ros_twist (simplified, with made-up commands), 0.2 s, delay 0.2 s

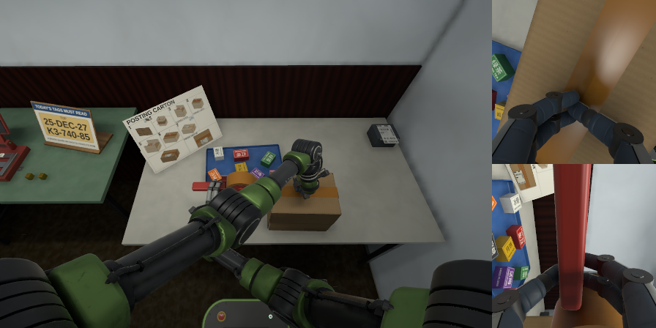R 557 109 225, 99 -15 4, -2 14 99, 16, tips 0 -19 146, 12 16 147, -12 13 144. L 550 -212 209, 26 0 -97, -91 -32 -25, 0, tips 0 2 143, 12 -3 146, -12 -3 145. Base. Head 0 55. Camera 106 0 1019, 57 0 -82, 0 -100 0

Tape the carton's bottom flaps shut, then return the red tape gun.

right_twist: {linear: {x: 0.000, y: 0.003, z: -0.049}, angular: {x: -0.14, y: 0.00, z: 0.00}}
right_gripper: {position: 0.002}
right_thumb: {thumb_x: 0.000, thumb_y: 0.000, thumb_z: 0.000}
right_index: {index_x: 0.000, index_y: 0.000, index_z: 0.000}
right_middle: {middle_x: 0.000, middle_y: 0.000, middle_z: 0.000}
left_twist: {linear: {x: -0.001, y: -0.001, z: -0.010}, angular: {x: 0.00, y: 0.00, z: 0.00}}
left_gripper: {position: 0.000}
left_thumb: {thumb_x: 0.000, thumb_y: -0.066, thumb_z: -0.037}
left_index: {index_x: 0.000, index_y: 0.054, index_z: -0.024}
left_middle: {middle_x: 0.000, middle_y: 0.060, middle_z: -0.026}
cmd_vel: {linear: {x: 0.000, y: 0.000}, angular: {z: 0.00}}
head: {pan: 0.00, tilt: 0.00}
